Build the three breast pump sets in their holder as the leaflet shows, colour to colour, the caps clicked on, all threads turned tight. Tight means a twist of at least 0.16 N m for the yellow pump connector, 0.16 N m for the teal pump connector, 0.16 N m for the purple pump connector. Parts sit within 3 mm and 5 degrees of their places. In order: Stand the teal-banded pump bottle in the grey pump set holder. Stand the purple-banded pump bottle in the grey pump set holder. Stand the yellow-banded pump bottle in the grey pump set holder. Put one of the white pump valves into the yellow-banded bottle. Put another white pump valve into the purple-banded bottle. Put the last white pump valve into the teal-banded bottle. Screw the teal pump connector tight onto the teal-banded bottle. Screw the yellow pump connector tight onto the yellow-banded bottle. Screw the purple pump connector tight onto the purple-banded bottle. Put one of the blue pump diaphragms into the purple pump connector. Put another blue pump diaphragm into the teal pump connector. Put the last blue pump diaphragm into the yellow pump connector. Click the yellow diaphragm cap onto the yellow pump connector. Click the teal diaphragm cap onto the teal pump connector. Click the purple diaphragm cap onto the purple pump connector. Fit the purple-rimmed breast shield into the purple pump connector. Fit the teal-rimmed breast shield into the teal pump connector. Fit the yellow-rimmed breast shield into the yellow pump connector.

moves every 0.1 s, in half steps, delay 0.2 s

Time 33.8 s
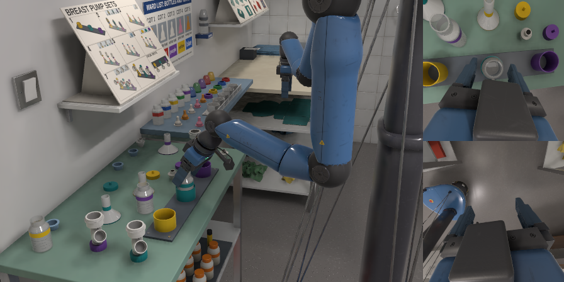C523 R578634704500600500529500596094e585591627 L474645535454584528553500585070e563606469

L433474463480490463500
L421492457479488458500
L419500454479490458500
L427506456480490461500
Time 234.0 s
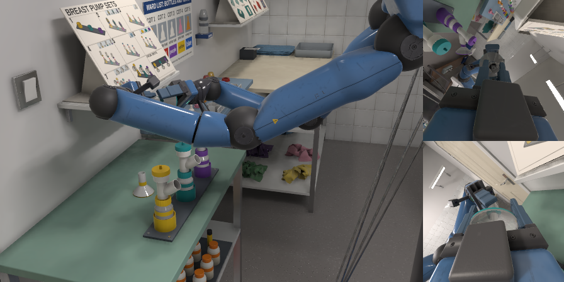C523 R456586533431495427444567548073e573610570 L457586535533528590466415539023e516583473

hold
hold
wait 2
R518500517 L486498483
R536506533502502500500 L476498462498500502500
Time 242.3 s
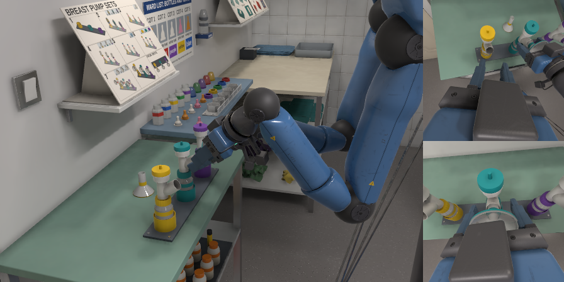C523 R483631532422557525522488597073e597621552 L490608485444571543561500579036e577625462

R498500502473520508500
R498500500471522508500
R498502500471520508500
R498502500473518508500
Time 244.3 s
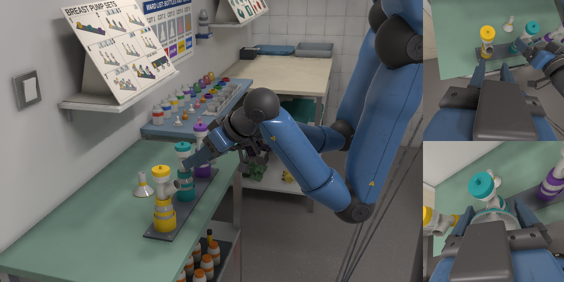C523 R482632533422558525543521588090e597621552 L490608485444571543561500579036e577625462

hold
hold
hold
hold
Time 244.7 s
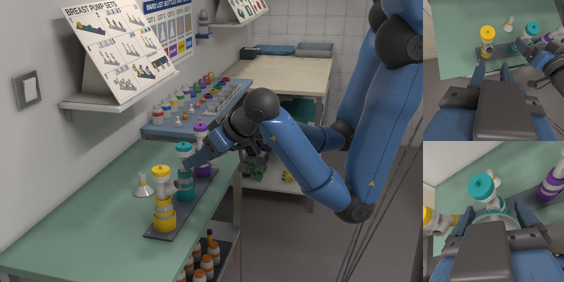C523 R482632533422558525543521588090e597621552 L490608485444571543561500579036e577625462

hold
hold
hold
hold
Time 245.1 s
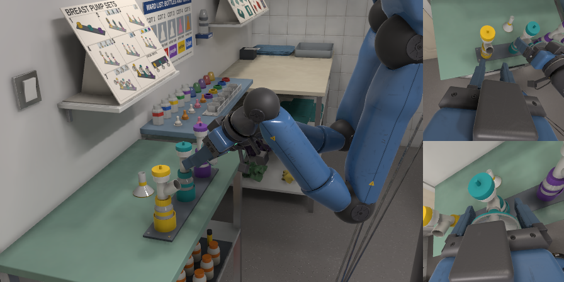C523 R482632533422558525543521588090e597621552 L490608485444571543561500579036e577625462

R502498500502500508500
R506496499503500512478
R505496497502498508500
hold
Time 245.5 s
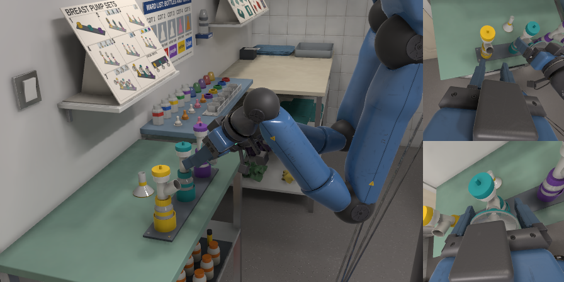C523 R482632533420555525543522588090e597622552 L490608485444571543561500579036e577625462

R502500500
hold
R500500500
hold
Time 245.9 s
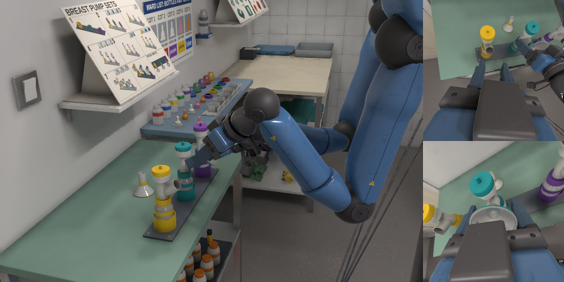C523 R483632532419553525541522588074e599622553 L490608485444571543561500579036e577625462

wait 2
R498500500500500498500
R496502501499500494500
R497504503498502492500
R497504503
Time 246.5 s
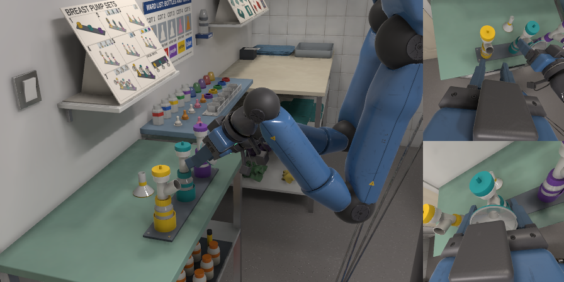C523 R483631532419554524542522588073e599622553 L490608485444571543561500579036e577625462

R496504501500500498500
L498500500
hold
R498500500
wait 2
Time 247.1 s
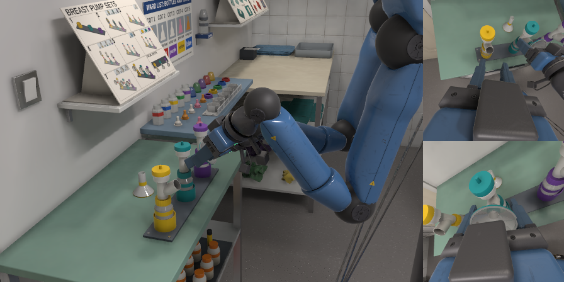C523 R483631532421556525543522588073e597621552 L490608485444570543561500579036e577625462

hold
R500500500
hold
hold
hold
hold
R500500500500500500517
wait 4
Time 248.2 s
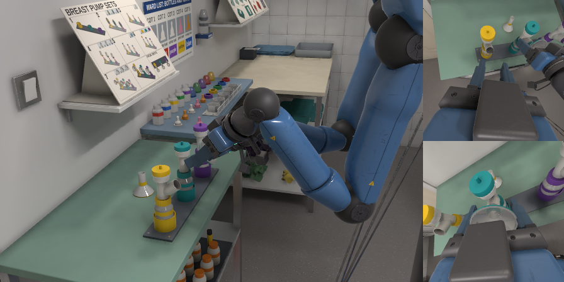C523 R483631532421556525543522588073e597621552 L490608485444571543561500579036e577625462

hold
hold
hold
hold
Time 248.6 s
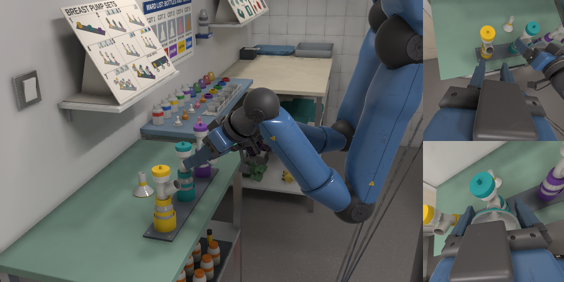C523 R482632532421556525543522588090e597621552 L490608485444571543561500579036e577625462

hold
hold
hold
hold
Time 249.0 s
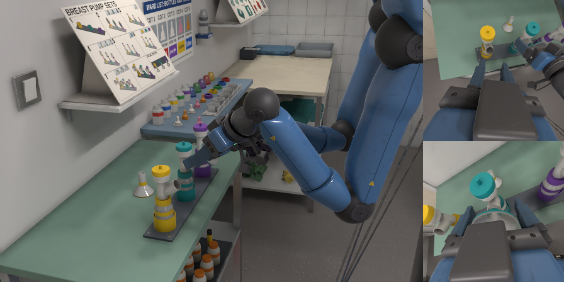C523 R482631532421556525543522588090e597621552 L490608485444571543561500579036e577625462

R505478505 L485500499509506504540
R512454508 L471502500520512508540
R518432508 L459502499531518512540
R519414512 L450500496538522514540
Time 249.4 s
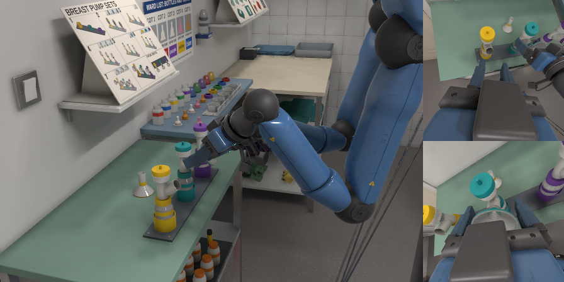C523 R483630533421556525543522588090e597621552 L489608485444569546562498578036e577625462

R500418518501494496500 L445500493543524517536
R471436527504486491460 L443500494543524517500
R437470530507474486460 L441498494543526517500
R413502531510462479460 L443498494543526517500
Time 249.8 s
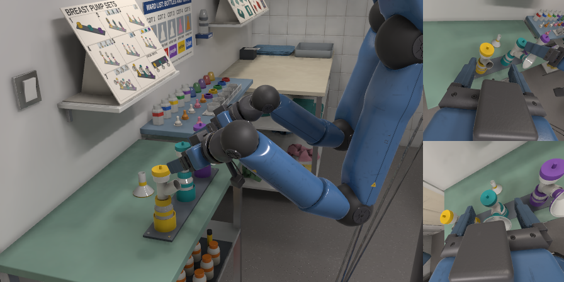C523 R486613535421557523541521589090e594620551 L478608485448547571575485565081e574625458

R404520531511454475460 L445498493545524517500
R408526530513452475471 L447498491545524517500
R420536527510464479500 L451498490540524516500
R430544525505476487500 L455498489536522515500
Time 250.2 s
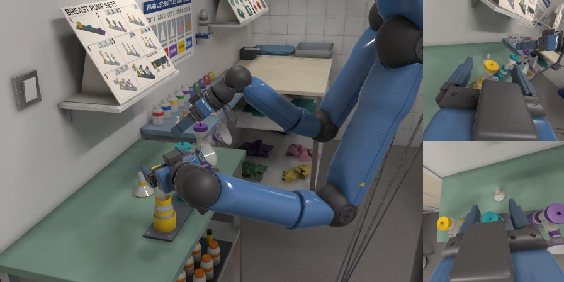C523 R469611542427568507518510598059e578613554 L465608483460513591588477542088e563621453

R439552519504478489500 L459498492534520513500
R449560511506478489500 L467496499531516510500
R454566506506476489500 L475496505526514509500
R461574498506476489500 L481494514515508505500
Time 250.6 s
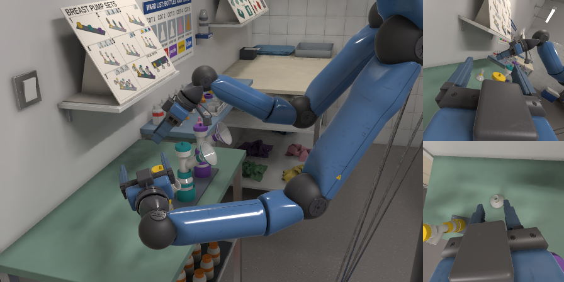C523 R452620548436576495496503600044e564604559 L455607481477481595596479519088e545611448

R467578491506480489500 L486494519
R479566490 L495498513500500500500
R491544494
R499522496500500500500 L502498500
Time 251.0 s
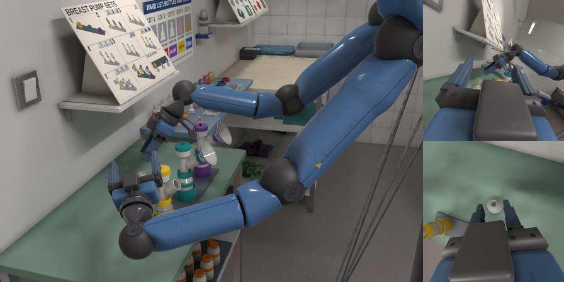C523 R443636548445582488479500598044e555594561 L450606484484468593598481510088e534604448

hold
R500502498
hold
hold
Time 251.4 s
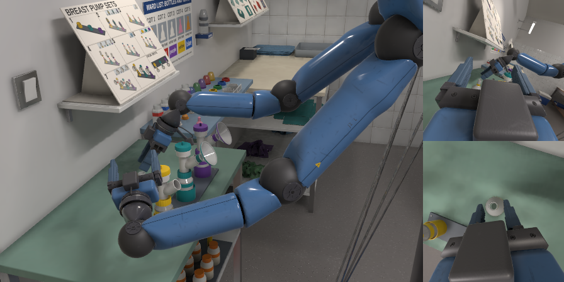C523 R441642548445583488478500598044e553592561 L450606484484468593598481510088e534603448

hold
R499518496
R495536495500498500460
R493540495500498500460
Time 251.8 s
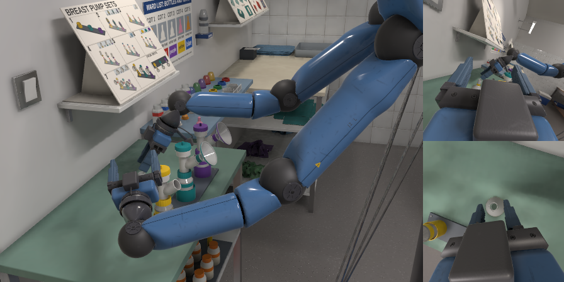C523 R441642548445583488478500598044e553591561 L450606484484468593598481510088e534603448

R491534498500500500460
R496520499500500500463
hold
hold
